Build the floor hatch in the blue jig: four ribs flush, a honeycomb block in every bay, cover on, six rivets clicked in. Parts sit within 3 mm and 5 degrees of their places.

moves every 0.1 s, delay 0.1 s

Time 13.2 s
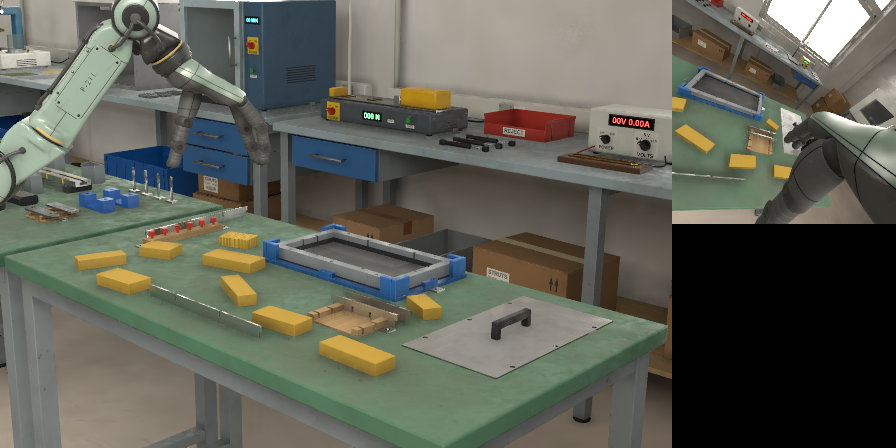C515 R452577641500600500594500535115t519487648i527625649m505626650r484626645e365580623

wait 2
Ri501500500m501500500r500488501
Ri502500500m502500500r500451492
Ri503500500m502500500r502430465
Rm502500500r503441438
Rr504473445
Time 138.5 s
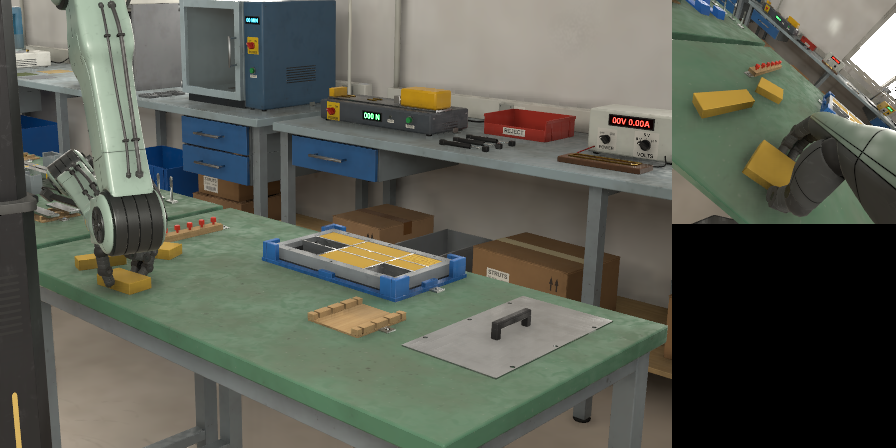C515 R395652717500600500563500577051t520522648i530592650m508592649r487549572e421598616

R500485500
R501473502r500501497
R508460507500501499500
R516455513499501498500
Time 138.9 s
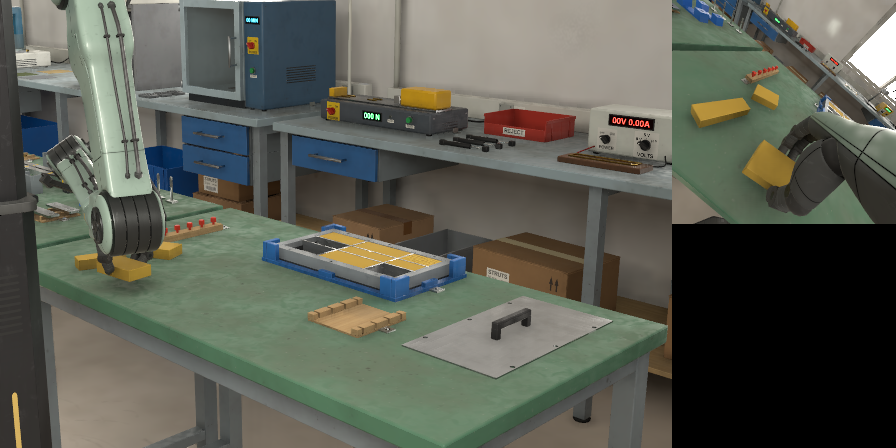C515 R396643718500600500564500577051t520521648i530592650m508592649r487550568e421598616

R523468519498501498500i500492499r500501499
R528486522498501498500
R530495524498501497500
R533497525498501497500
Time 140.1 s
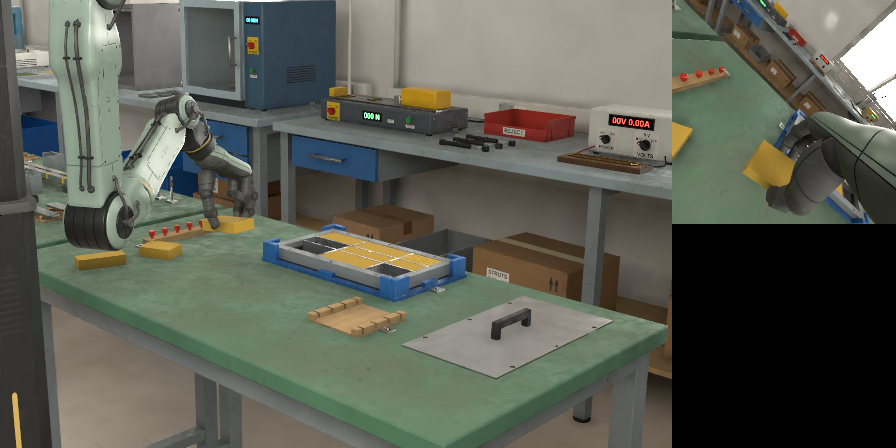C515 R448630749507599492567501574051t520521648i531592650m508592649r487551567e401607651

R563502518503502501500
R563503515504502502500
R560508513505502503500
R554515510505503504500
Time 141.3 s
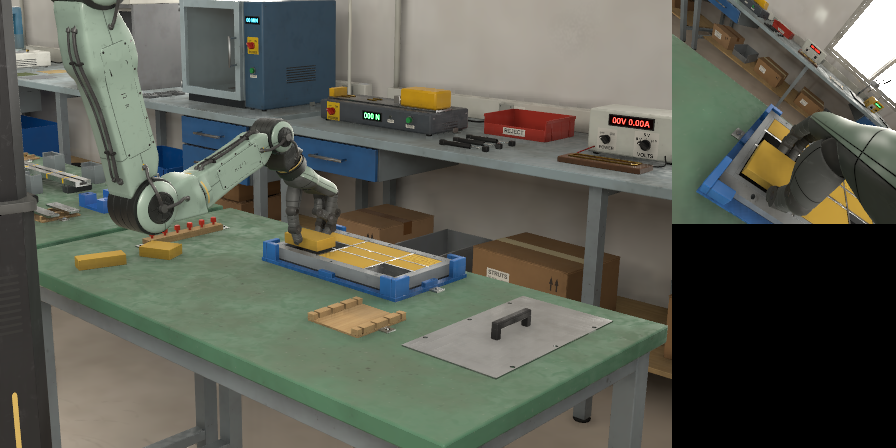C515 R488642759500600500571500571051t520521648i531592650m508592649r487551567e416604670

hold
hold
hold
R500501499
R499502499
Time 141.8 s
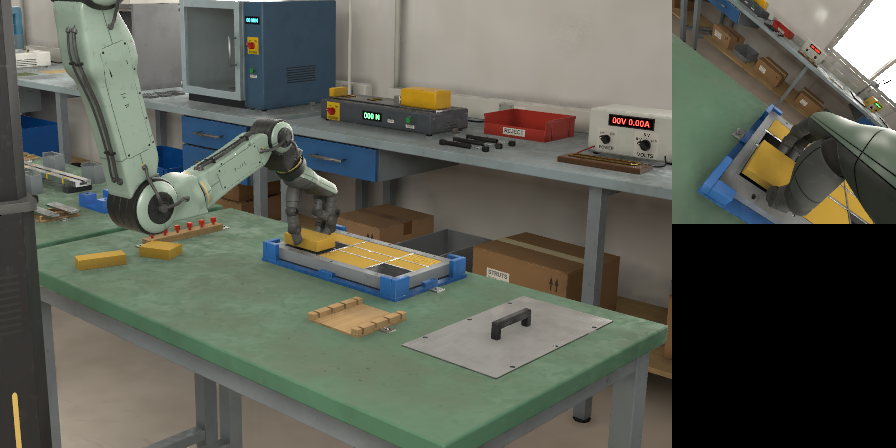C515 R488642759500600500571500571051t520521648i531592650m508592649r487551567e416604670

R499504499
R499506499
R500506500
R500505500
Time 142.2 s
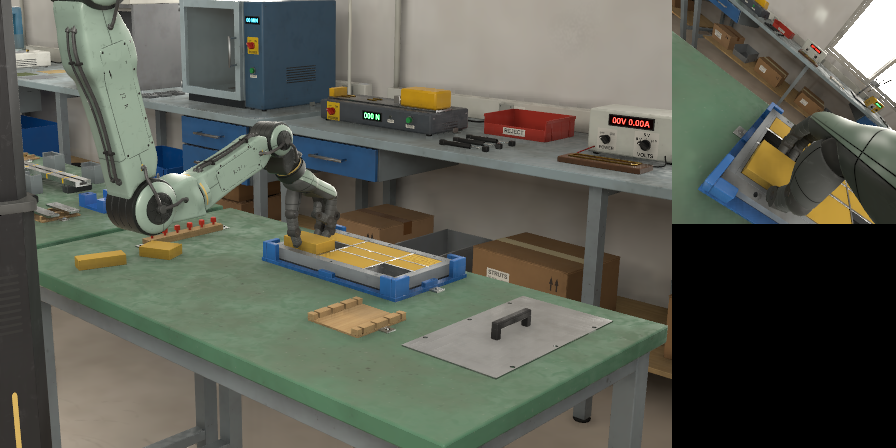C515 R487644758500600500571500571051t520521648i531592650m508592649r487551567e415604669

R500503500
R500502500
hold
hold
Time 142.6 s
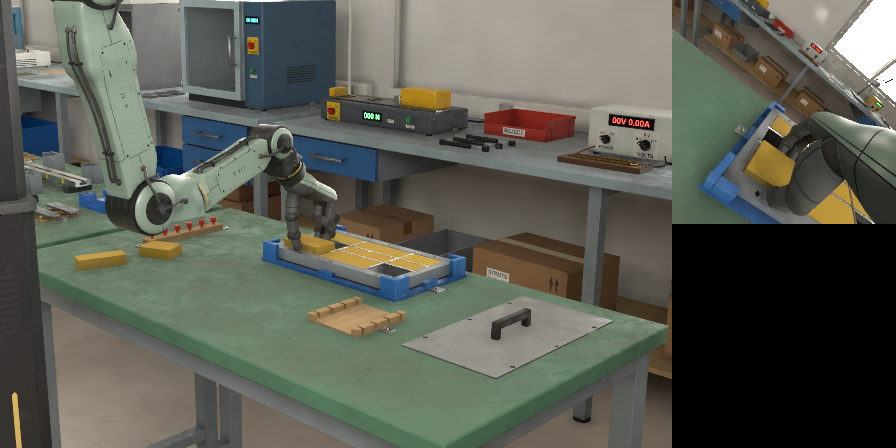C515 R487645758500600500571500571051t519521648i531592650m508592649r487551567e415604669

Rt500508499i500496500m500496500
R500501500t500501500i500499500m500499500
R500500500t500499500i500501500m500501500
R500499499
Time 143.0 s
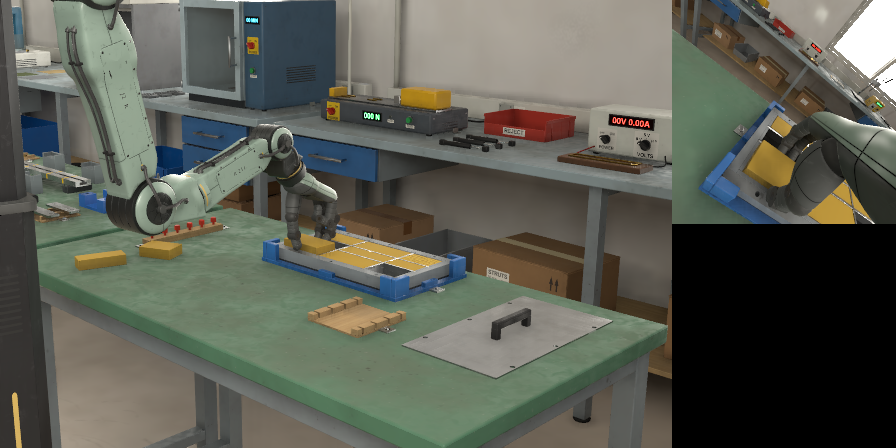C515 R488645758500600500571500571053t519520649i531592650m508593650r487551567e415604669

R500498499t500499500i500501500m500501500
R499494500t500499500i500501500m500501500
R496484501t500495500i500505500m500505500r500500501
R489475502500498500500t500491500i500508500m500508500r500498506
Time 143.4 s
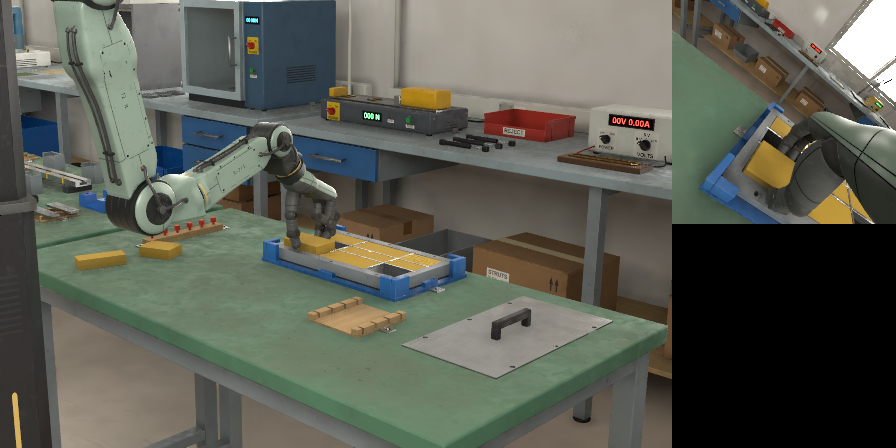C515 R487643758500600500571500570056t519519649i531594650m508594650r487551567e415604669

R469478506500495500500t500490500i500509500m500509500r500497508
R448486509500493500500r500497508
R438494510500492500500t500497500r500499506
R436498511500491501500r500500504
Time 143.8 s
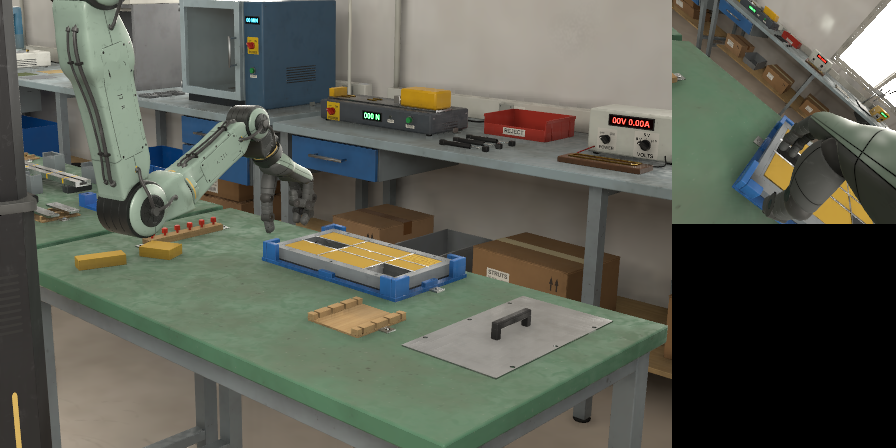C515 R471635761501600500565499576075t519509649i531603650m508603650r487548576e411605667

R436501511499491501500
R436501511499491501500r500500502
R436501511500491501500r500500501
R435500511500491501500
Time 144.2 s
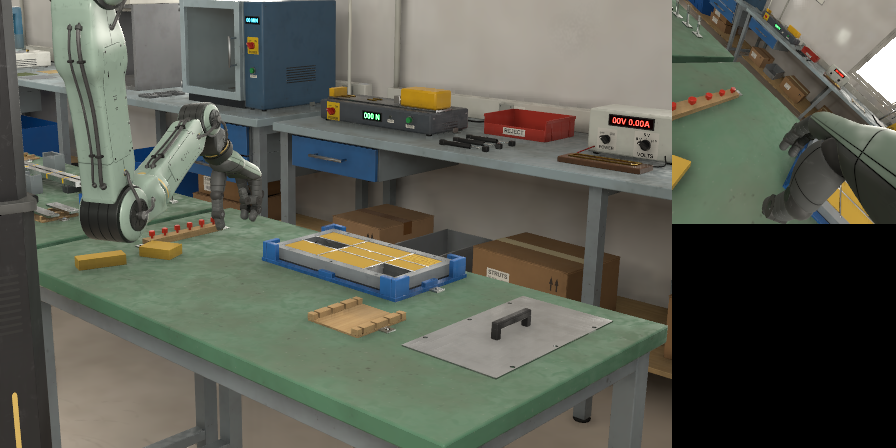C515 R443635766501600500555500584076t519508649i531604650m508604650r487548579e405606662

R435500511500491501500
R436502511500491501500
R441508511500491502500
R449515509500492502500
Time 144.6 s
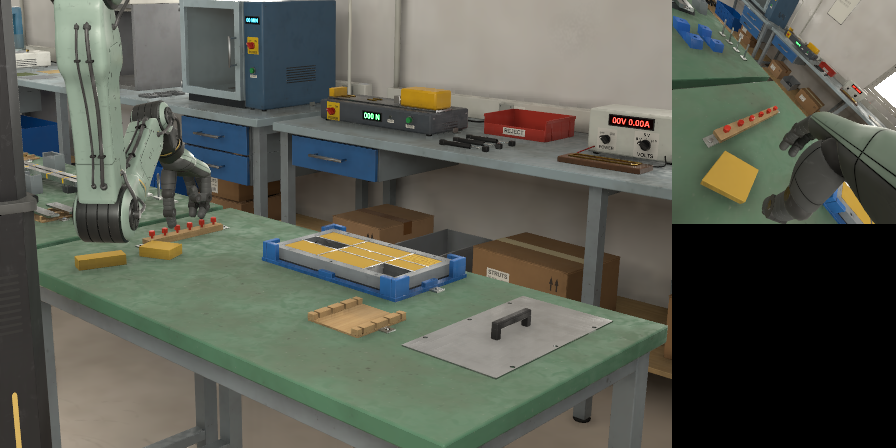C515 R415635771501600500543500590076t519508649i531604650m508604650r487548580e402606661

R468520506500495501500
R487521502
R498515500
R500509500
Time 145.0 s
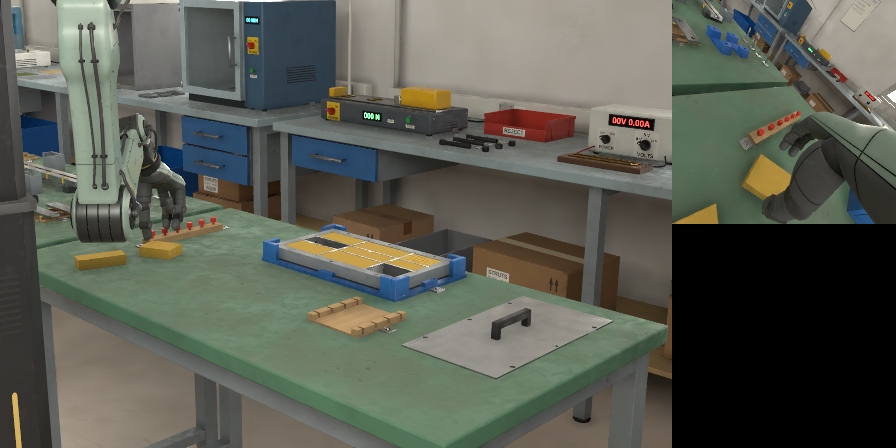C515 R404643773501600499538500593076t519508649i531604650m508604650r487548580e400606660

hold
hold
hold
hold
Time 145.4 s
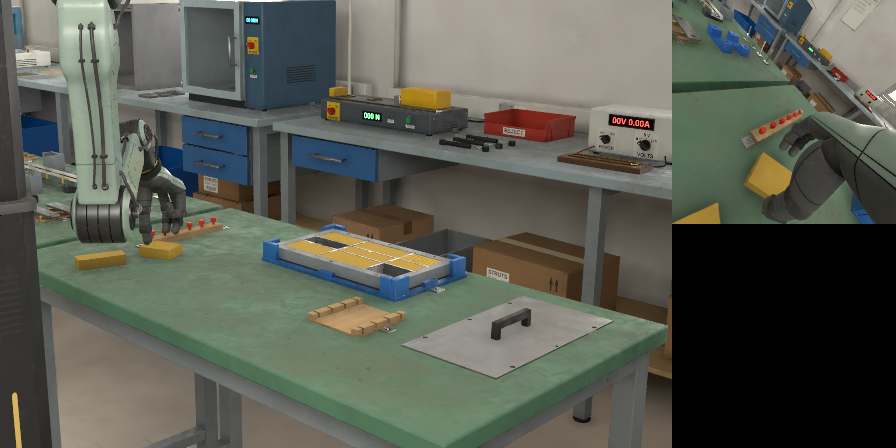C515 R404645773500600500538500593076t519508649i531604650m508604650r487548580e400606660

hold
R502505500t500504500i500496500m500497500
R503511499t500507500i500493500m500493500
R502514499t500510500i500490500m500490500
R501514499501500500500t500511500i500489500m500489500
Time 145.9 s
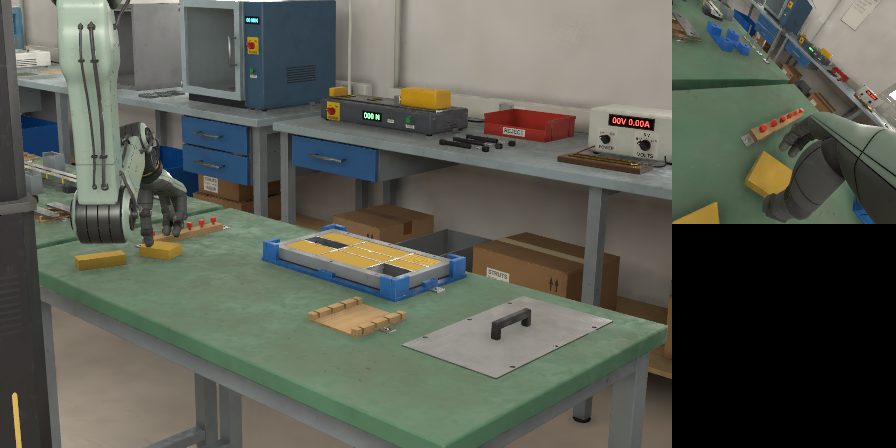C515 R404647773500600500538500593070t519512649i531600650m508601650r487548580e401606659

R500511499t500502500i500499500m500499500
R500508500t501507499i500497499m500497499r500500498
Rt501513498i499494499m500495498r500500496
Rt501516498i499491499m500492498
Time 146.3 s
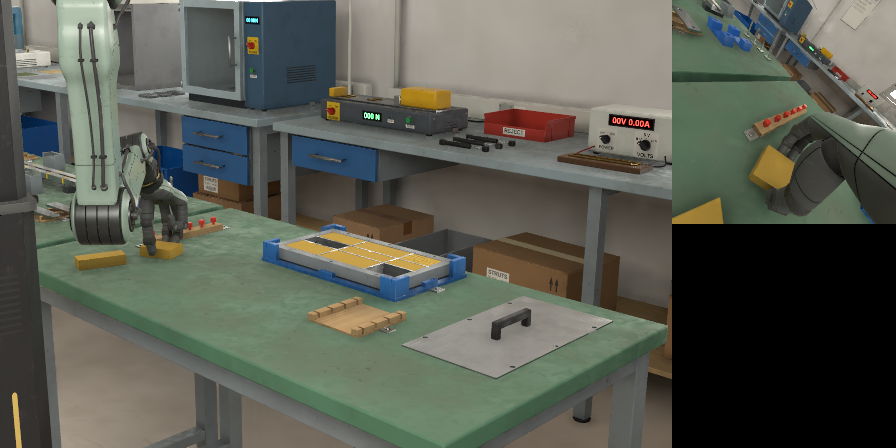C515 R404652773500600500538500593055t519519649i531593650m508594650r487548579e401606658

Rm500493499r500500496
Rt501515498i499491499m500492499r500500497
Rt501516498m500492499r500500497
Rr500501497
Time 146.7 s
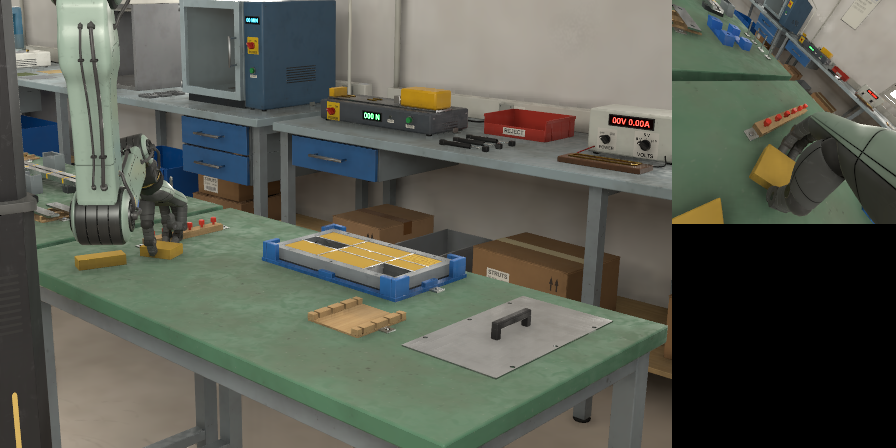C515 R404652773500600500538500593051t519521648i531592650m508592649r487548574e401606658

R500498500
R500495500r500501497
R500486500
R501476499r500501497
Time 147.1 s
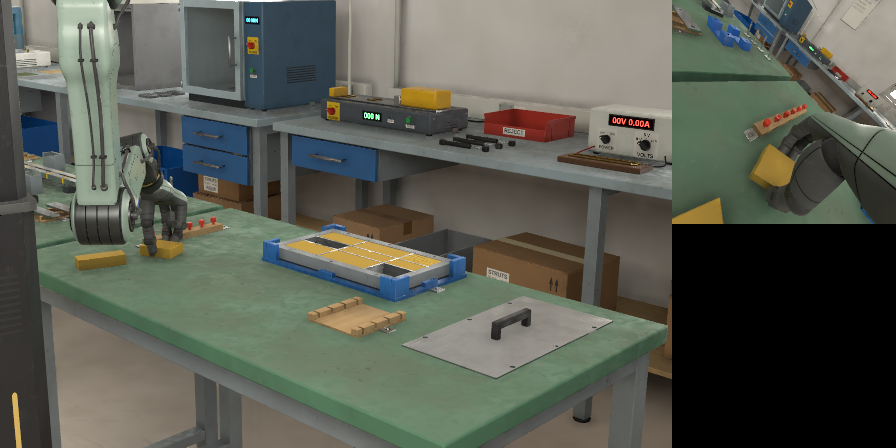C515 R404651773500600500538500593051t519521649i530591650m508592650r487549571e401606658

R507463497
R517456493499501500500
R533466486499503500500r500502499
R548482480500505500500
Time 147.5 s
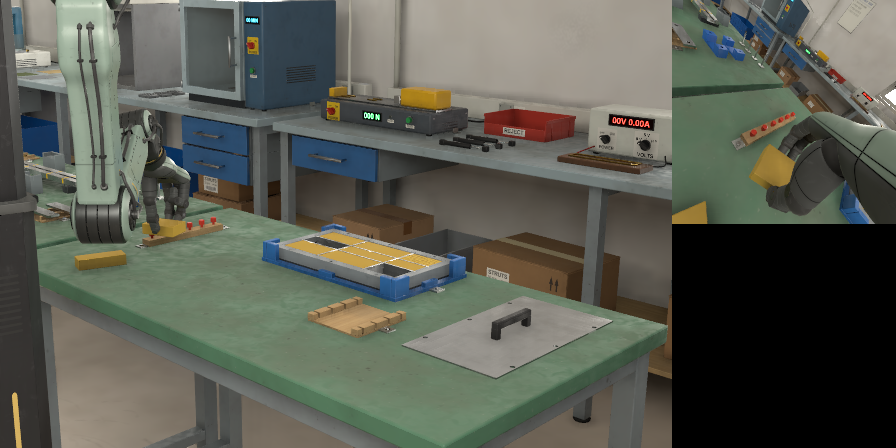C515 R408636771500600501538499592051t519521649i530591650m508592650r487550568e401606660

R556494476500505500500
R557499475499505500500
R556500475499506500500
R556501475500506499500
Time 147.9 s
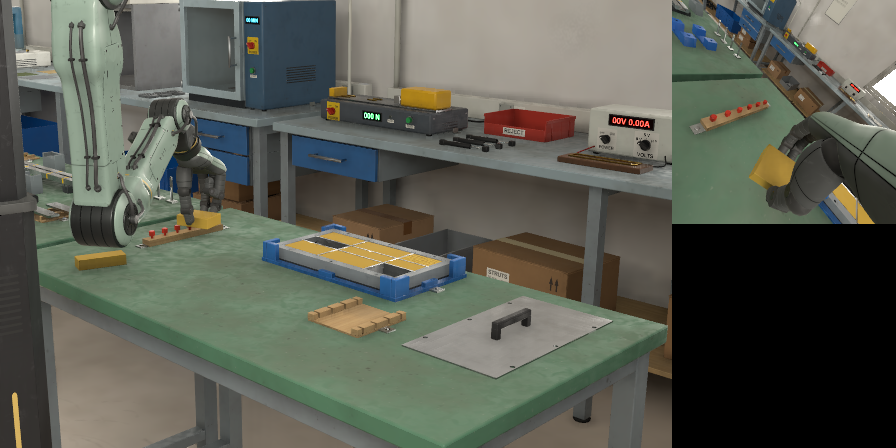C515 R430631762499600501545500589051t519521649i530591650m508592650r487552567e402607655

R556501476500505499500
R556500476500505499500
R557499476499506499500
R557500476499506499500
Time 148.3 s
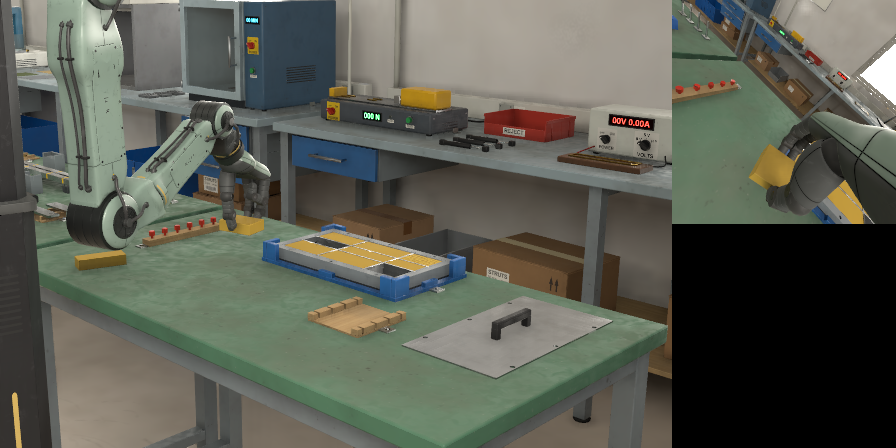C515 R455632750499600501552500586051t519521649i530591650m508592650r487552567e402607654

R556500476500505499500
R556500476500505499500
R556500476499506499500
R557500476499506499500
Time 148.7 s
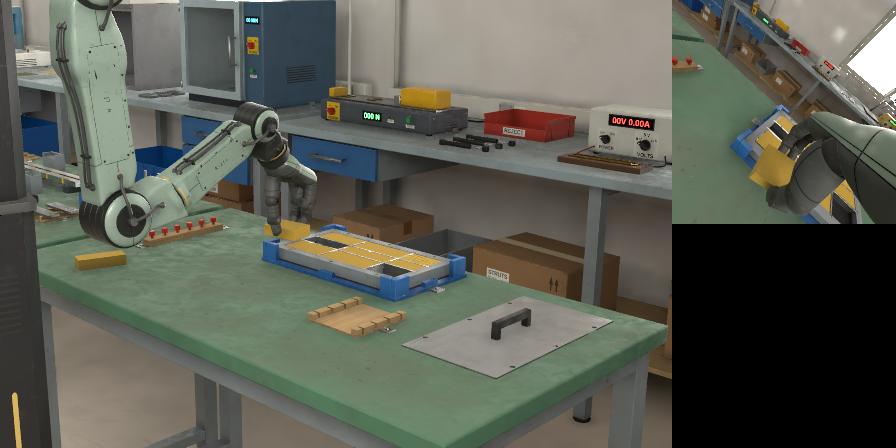C515 R480632740499600501558500581051t519521649i530591650m508592650r487552567e407606658

R556500476499505499500
R556500476500505499500
R556500476500506499500
R555501476499506499500
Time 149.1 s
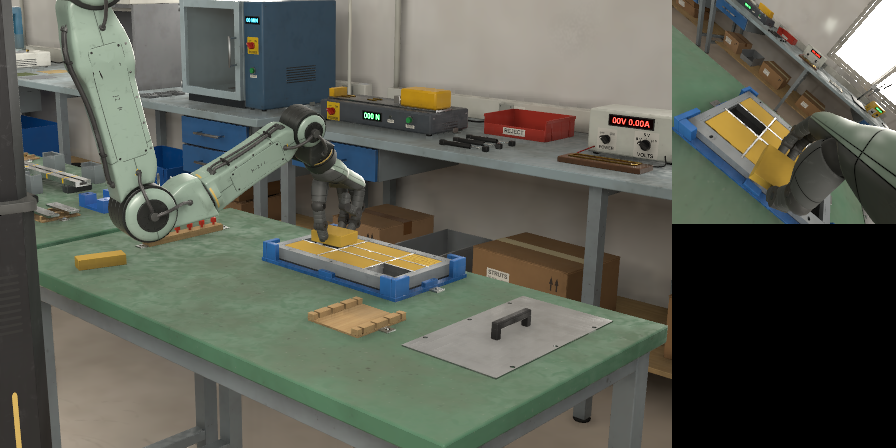C515 R504632729499600501564500576051t519521649i530591650m508592650r487552567e419604662

R551507478499505499500
R543514482500504499500
R525518490
R508518497
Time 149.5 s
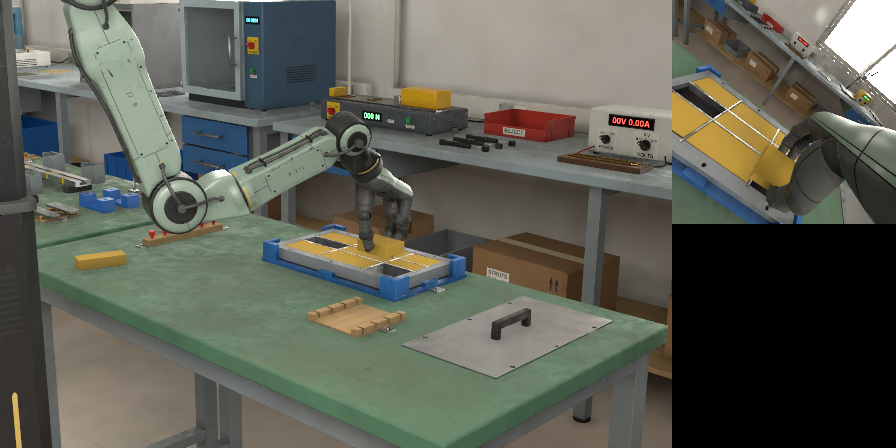C515 R526635719499600501570500571051t519521649i530591650m508592650r487552567e432601664

R500514500
R498509501
R499505501
R500503500
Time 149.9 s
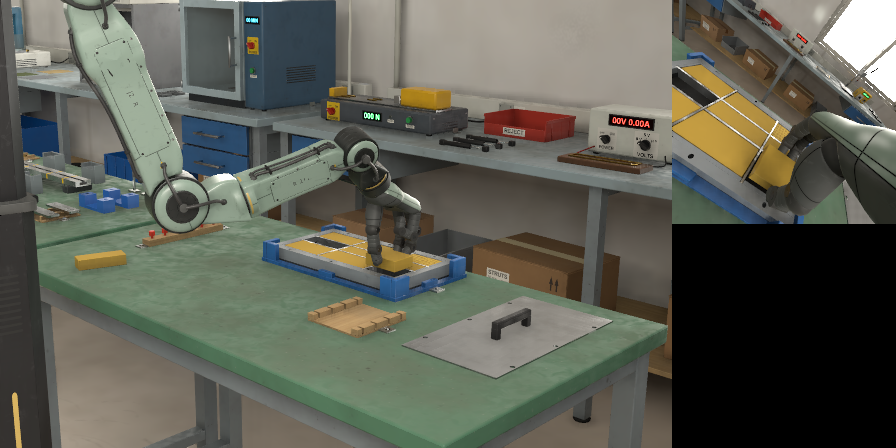C515 R528641718500600501570500571051t519521649i530591650m508592650r487552567e432601663

hold
R500500500
hold
hold
hold
